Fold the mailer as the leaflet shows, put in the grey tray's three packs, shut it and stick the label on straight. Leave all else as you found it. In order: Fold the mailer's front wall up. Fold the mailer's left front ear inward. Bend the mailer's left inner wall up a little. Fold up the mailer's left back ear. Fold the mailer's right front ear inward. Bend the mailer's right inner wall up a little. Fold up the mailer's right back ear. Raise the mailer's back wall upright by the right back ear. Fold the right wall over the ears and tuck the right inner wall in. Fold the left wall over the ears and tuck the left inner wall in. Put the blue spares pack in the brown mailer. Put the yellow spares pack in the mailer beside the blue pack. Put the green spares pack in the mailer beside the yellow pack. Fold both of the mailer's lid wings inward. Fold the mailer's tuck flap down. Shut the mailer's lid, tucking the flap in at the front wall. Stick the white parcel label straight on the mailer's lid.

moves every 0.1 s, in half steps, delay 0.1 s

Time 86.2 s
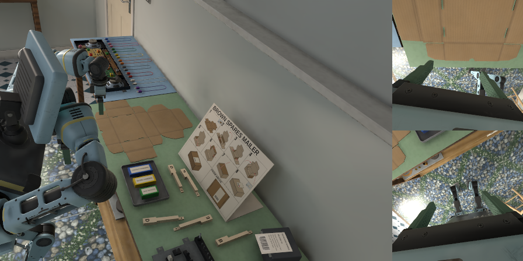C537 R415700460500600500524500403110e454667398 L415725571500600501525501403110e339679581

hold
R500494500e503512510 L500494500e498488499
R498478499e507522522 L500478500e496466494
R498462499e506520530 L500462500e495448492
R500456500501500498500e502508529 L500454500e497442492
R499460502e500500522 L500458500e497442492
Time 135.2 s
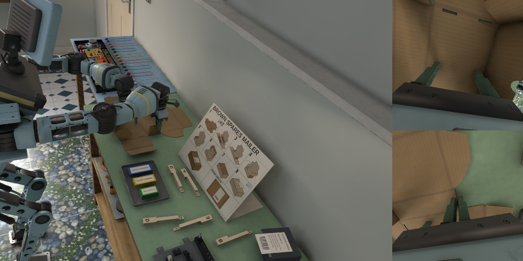C537 R488743562504600501544500410007e436693504 L446752577509598481411500454083e374700623

hold
hold
R505504498500500500500
R498496495502500494500e521496461
R488490491505500487500e534496427
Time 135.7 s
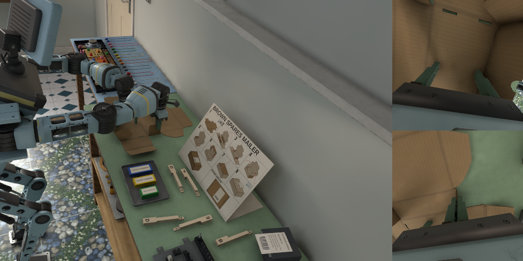C537 R488743563504600502544501410002e436693504 L446752577509598481411500454083e374700623

R482484487506500485500
R480484486507500481500
R482488487512500475507
R482490487514500469500
R480492486517500462500
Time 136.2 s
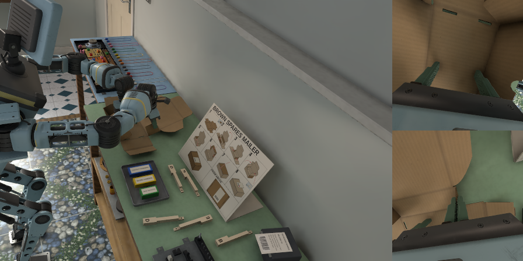C537 R483739560525596513544500410003e443693484 L446752577509598481411500455083e374700623

R475494486521500457500e509504426
R472498483522500453500e505508431
R470502482522500453500e501514441
R464510482519500462500
R457520479514500473500
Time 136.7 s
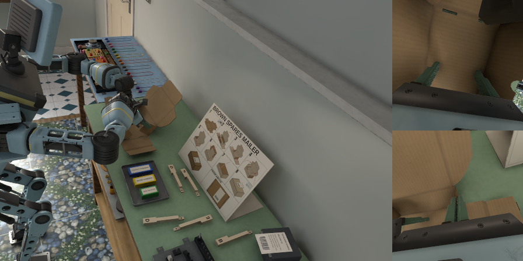C537 R476738557563572530544500410003e446695465 L446752577509598481411500455083e374700623

R457530477507500488500
R463538479501500498500
R477532487
R490522494
hold
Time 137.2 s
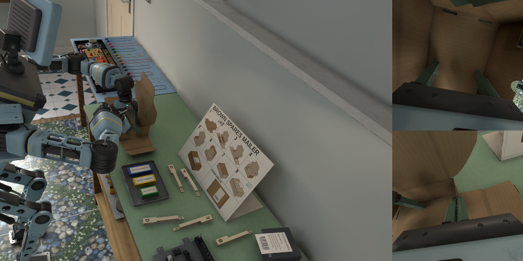C537 R467742553570563534544500410003e445701459 L446752577509598481411500455083e374700623

hold
L502508501500500506503
L502476501501500509506
L500442504501500509500
L494420510505500508512e507448494
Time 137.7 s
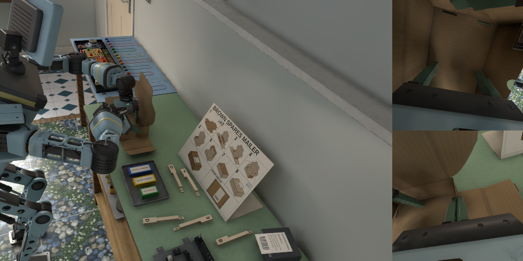C537 R467743552569564534544500410002e445701459 L446748577506598482411497455089e375699622

L473426537517498506500e495442513
L455440560526498506504e480448531
L453460566524498505500e473464537
L463478557516500504500e474478533
L469498552507500503500
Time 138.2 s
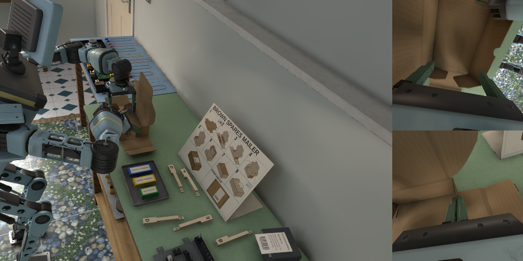C537 R467743552569564534544500410002e445701459 L437732588501600498411500454106e372686627

L475506548
L486508531
hold
L502502501
hold
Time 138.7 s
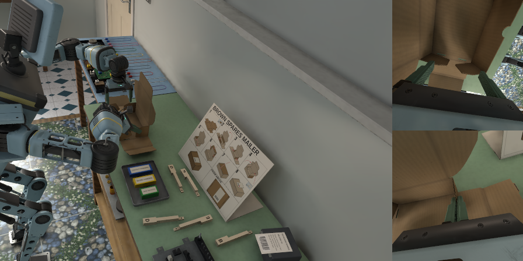C537 R467743552569564534544500410002e445701459 L432733596500600500411500454106e366686633

hold
hold
L500502500
L498502499
hold
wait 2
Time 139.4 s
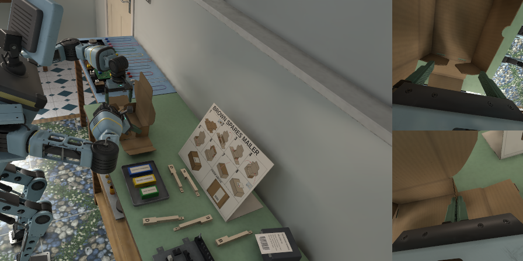C537 R467743552569564534544500410002e445701459 L432733596500600500411500454106e366686634

R502508501499500502490 L503512503501502498500
L504522506501504496500
L510524508500504500500
L518520509499502504497
L521528508499500502497
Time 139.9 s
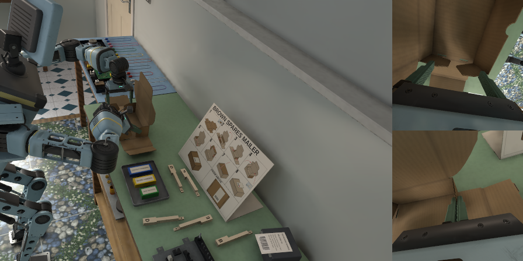C537 R467743552569564533544500410002e445701459 L433735597500600500410500456105e366687634

R500506500499500502515 L518532509501500498488
R493500495499500504500e501488498 L509532504
R482484491497500507512 L504528501
R463462479492502514500
R455448466488502525500
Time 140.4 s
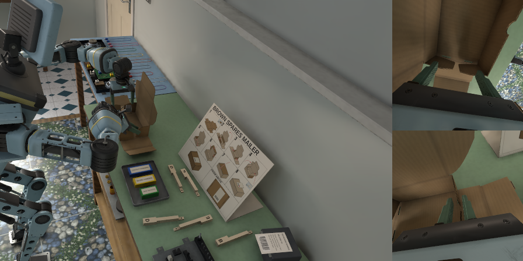C537 R464741551567567532543500410022e445699459 L436736599501600500410501456090e368688632

R489450444487500544500
R531460424490498560492 L498528499
R558476411492496570500
R566490407494492571492
R563506409496490565500e488500459
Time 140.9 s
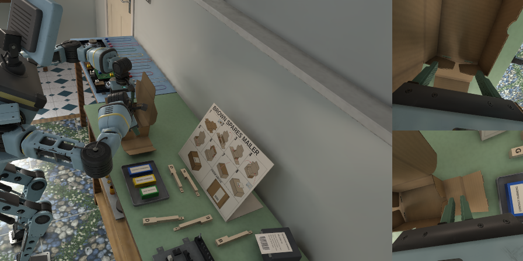C537 R467730532527593526542513410008e443691445 L436736599501600500410501456090e368688632

R555518414497490557493e493504478
R539518438498492540500
R523514464498494523500
R511506487498498510500
hold
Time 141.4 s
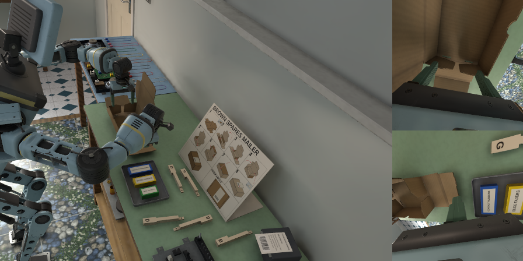C537 R478733515489596525541528413000e442693439 L436736599501600500410501456090e367688632

hold
hold
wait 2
R499500502
hold
hold
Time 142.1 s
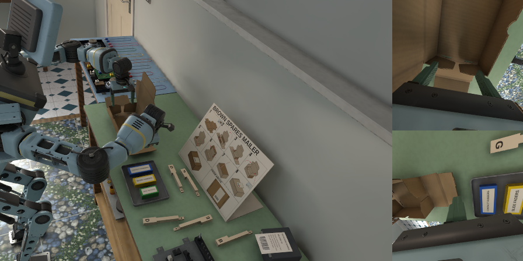C537 R478733515488596525540528413000e442693439 L436736599501600500410501456090e368688632

hold
R504538500502500501500 L496530499499500504500
R504574500506500502500 L496532499498500506491
R501584503509500505500
R501566509509500505510
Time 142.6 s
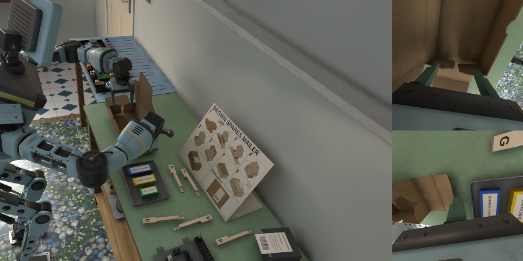C537 R478742515487595527540530414000e441696438 L436736599500600500410500456080e368688632

R496540516511500504507
R495518519511500504512
R494498517510500506500
R492486521512498507527e501494498
R495464519514500508500
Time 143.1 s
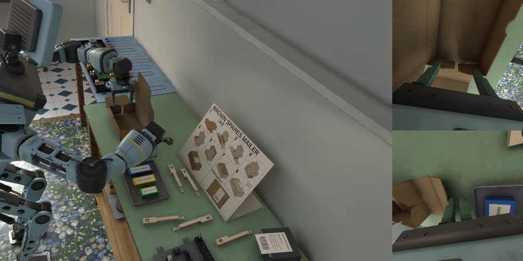C537 R476748518483591537538540417018e440702437 L436736599500600500410500456080e368688632

R495444518517500506537
R491444529522502509500
R485458546528502511529
R477474564528504506500
R473486575521506502500
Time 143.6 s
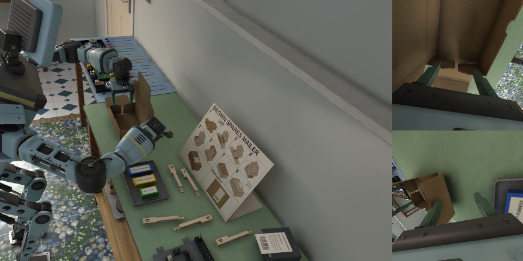C537 R473736526477581554534559427080e440701436 L436736599500600500410500456080e368688632

R474496580514508497500
R475500576507508494500e509500527
R477502571505508493500e510496530
R481502566504508491492e508498529
R484506563504508491500e507502531
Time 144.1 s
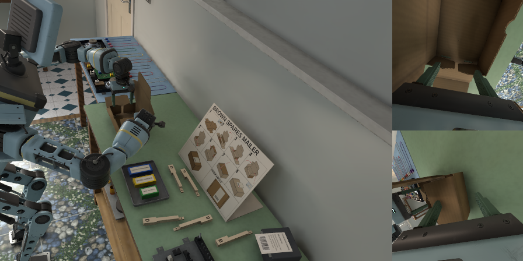C537 R466734546484576563532564431079e442702442 L436736599500600500410500456080e368688632

R487508557502508490491e507498531
R491518541488508482500
R499528525471506476500
R500534517461504474500
R503538510454504474500
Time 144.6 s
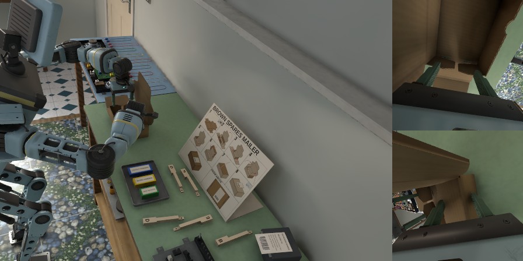C537 R463738557501584554537550422064e444700452 L436736599500600500410500456080e368688632

R505546504452502473500
R507548498452500475491
R507548492458500480500e500482566
R509540487467500485478
R512536479479500492500
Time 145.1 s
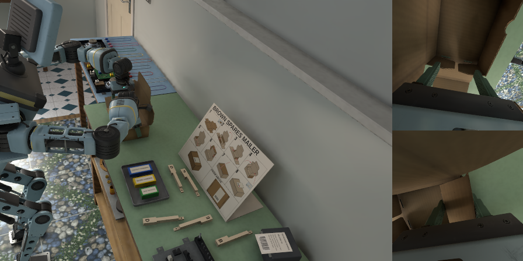C537 R463747557521596518543507410056e446693470 L436736599500600500410500456080e368688632

R514526473490502498490 L498530499
R512506481497500501475
R509500488499500502468
hold
hold
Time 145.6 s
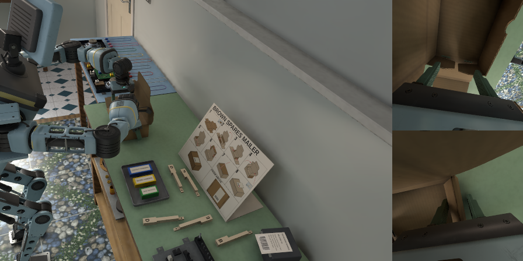C537 R465751553523597511543500410043e446693471 L436736599500600500410500456080e368688632

hold
hold
hold
hold
hold
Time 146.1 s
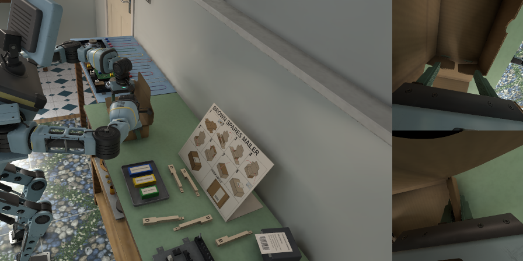C537 R465751552523597511542500409014e446693470 L436736598500600500410500456080e368688632

hold
R502498505508500486500
R503494503513500473500
R501492503517500468500
R500492504517500468500
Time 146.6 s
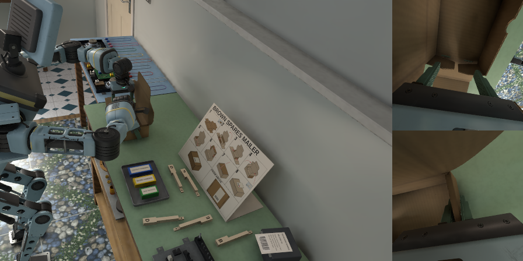C537 R466750552535592515542499409014e446693468 L436736598500600500410500456080e368688632

R500498504515498472500
R500504504514498473497e499504485
R499512504510500478500
R496524505508498486497
R494528504505498491500
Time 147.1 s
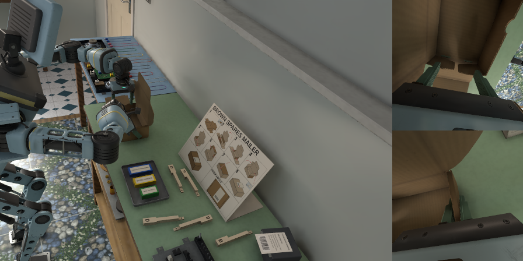C537 R466749552554581524541500409011e446693464 L436736598500600499410500456080e368688632

R494528504502498494497
hold
hold
hold
hold
